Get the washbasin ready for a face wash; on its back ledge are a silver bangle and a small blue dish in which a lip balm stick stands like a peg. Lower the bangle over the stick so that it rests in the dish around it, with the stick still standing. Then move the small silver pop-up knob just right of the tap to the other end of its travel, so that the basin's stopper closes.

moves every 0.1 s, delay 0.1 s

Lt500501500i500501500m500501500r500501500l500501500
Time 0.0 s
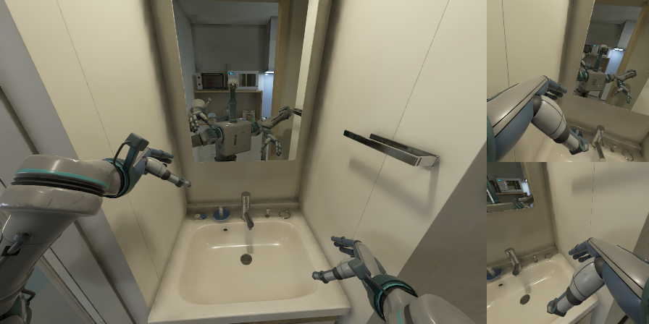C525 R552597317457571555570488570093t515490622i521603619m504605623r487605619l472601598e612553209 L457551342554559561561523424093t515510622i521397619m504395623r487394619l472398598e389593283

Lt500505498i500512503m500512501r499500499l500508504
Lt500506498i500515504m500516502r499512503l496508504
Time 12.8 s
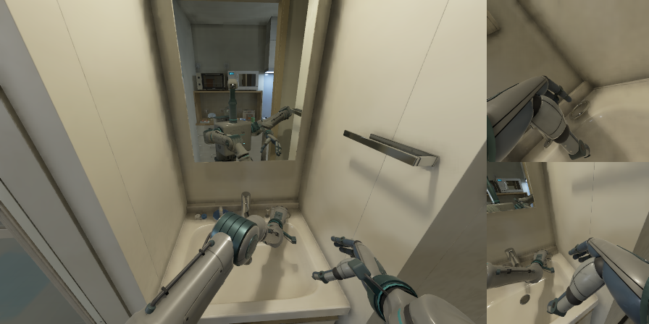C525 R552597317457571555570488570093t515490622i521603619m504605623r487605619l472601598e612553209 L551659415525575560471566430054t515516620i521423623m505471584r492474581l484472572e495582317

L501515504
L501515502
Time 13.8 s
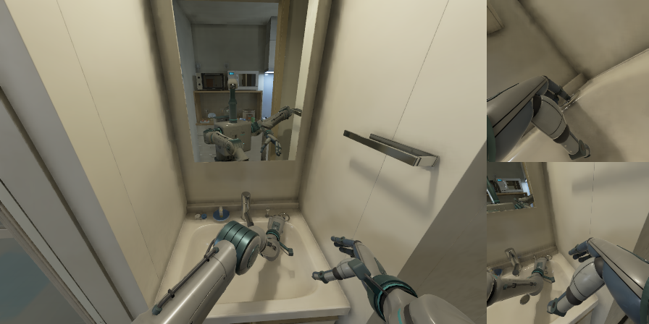C525 R552597317457571555570488570093t515490622i521603619m504605623r487605619l472601598e612553209 L549668409528572564472570434054t515516620i521423623m505471584r492474581l484472572e497587316

L495501488502500499500i499499499
L495501491502499500500i499501500
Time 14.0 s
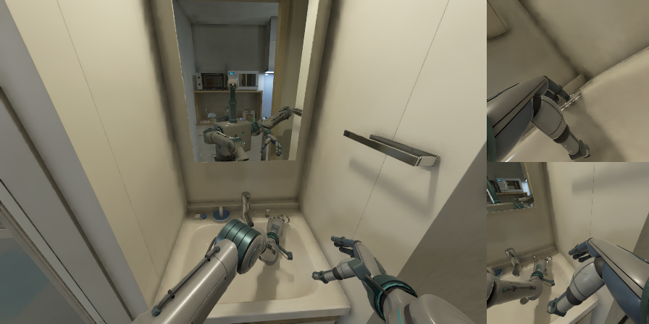C525 R552597317457571555570488570093t515490622i521603619m504605623r487605619l472601598e613553209 L547668406528571565473571435054t515516620i521422623m505471584r492474581l484472572e498585315

L497501495i499504500
L500500498500500500500i500503501
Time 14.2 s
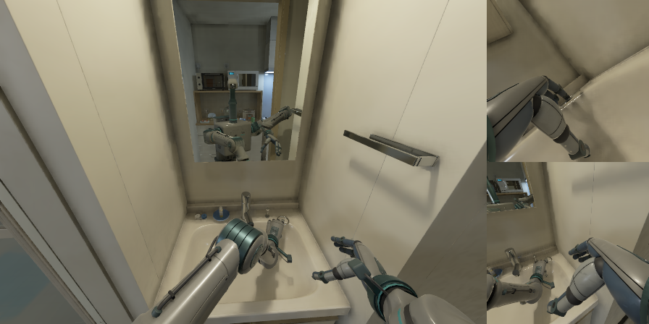C525 R552597317457571555570488570093t515490622i521603619m504605623r487605619l472601598e612553209 L546668404528569566473572436055t515516620i521422622m505471584r492474581l484472572e498584315

L500500500
Li501500500
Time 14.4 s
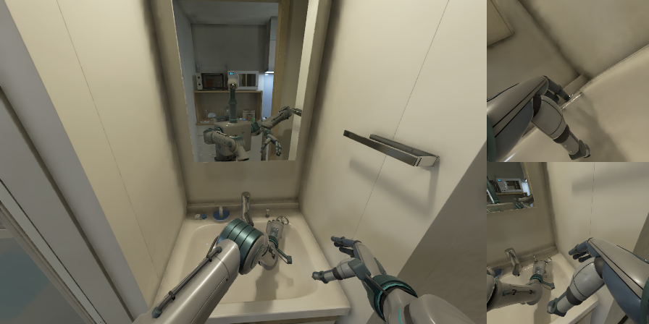C525 R552597317457571555570488570093t515490622i521603619m504605623r487605619l472601598e612553209 L546668404528569566473572436053t515516620i520424623m505471584r492474581l484472572e499584315

hold
hold
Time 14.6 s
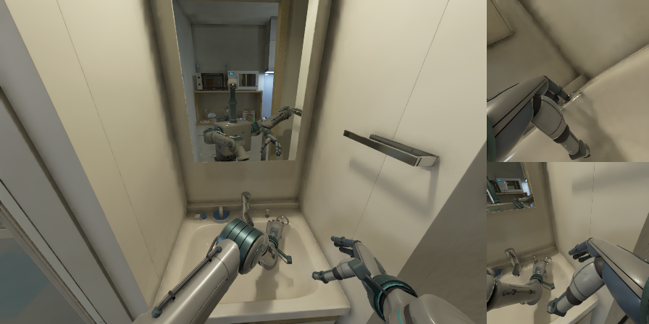C525 R552597317457571555570488570093t515490622i521603619m504605623r487605619l472601598e612553209 L546668404528569566473572436053t515516620i521424623m505471584r492474581l484472572e499584315

hold
hold
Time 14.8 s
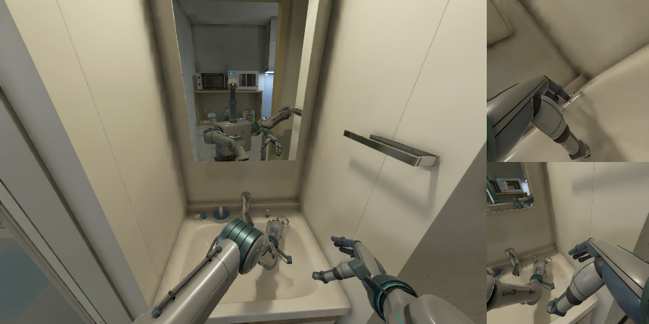C525 R552597317457571555570488570093t515490622i521603619m504605623r487605619l472601598e612553209 L546668404528569566473572436054t515516620i521424623m505471584r492474581l484472572e499584315

Lt500497501
Lt500492502
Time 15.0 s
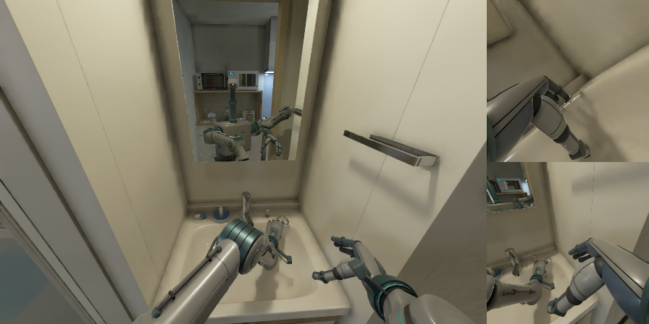C525 R552597317457571555570488570093t515490622i521603619m504605623r487605619l472601598e612553209 L546668404528569566473572436053t515516620i521424623m505471584r492474581l484472572e499584315

Lt502485502
Lt502485504
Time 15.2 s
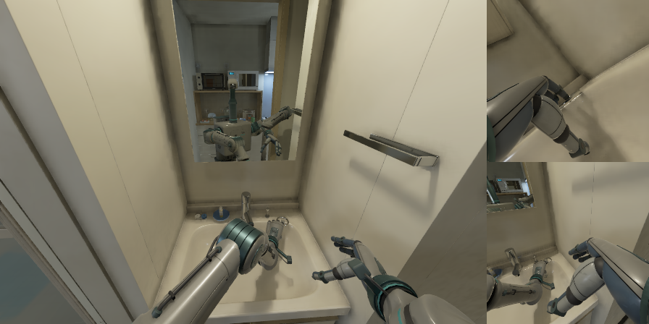C525 R552597317457571555570488570093t515490622i521603619m504605623r487605619l472601598e612553209 L546668404528569566473572436049t515511621i521424623m505471584r492474581l484472572e499584315

Lt503468504
Lt503468502
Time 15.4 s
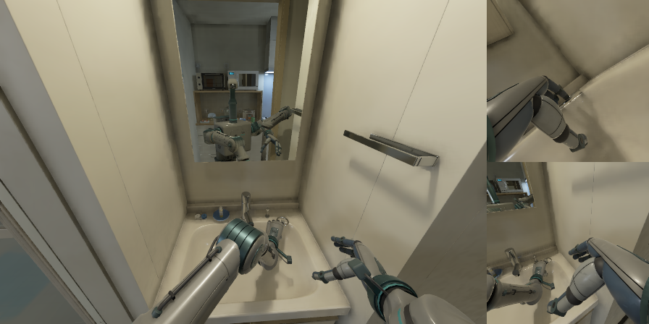C525 R552597317457571555570488570093t515490622i521603619m504605623r487605619l472601598e612553209 L546668404528569566473572436039t517501623i521424623m505471584r492474581l484472572e499584315

Lt503468500
Lt503473496
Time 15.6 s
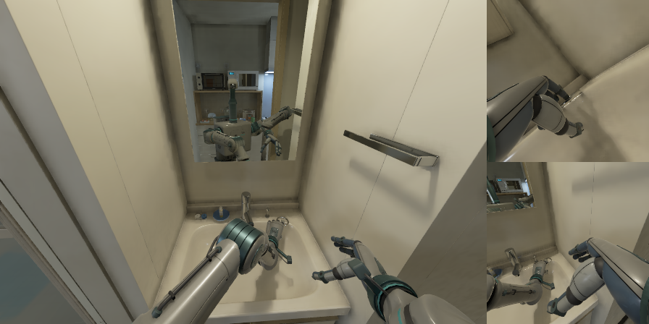C525 R552597317457571555570488570093t515490622i521603619m504605623r487605619l472601598e612553209 L546668404528569566473572436016t518479625i521424623m505471584r492474581l484472572e499584315

Lt503480495
Lt502484494
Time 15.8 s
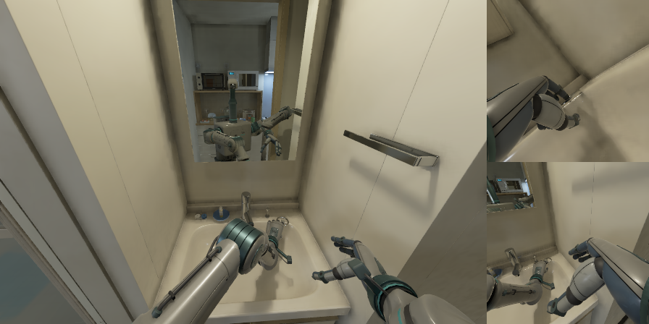C525 R552597317457571555570488570093t515490622i521603619m504605623r487605619l472601598e612553209 L546668404528569566473572436001t520463624i521424623m505471584r492474581l484472572e499584315

Lt502487493
Lt502490494
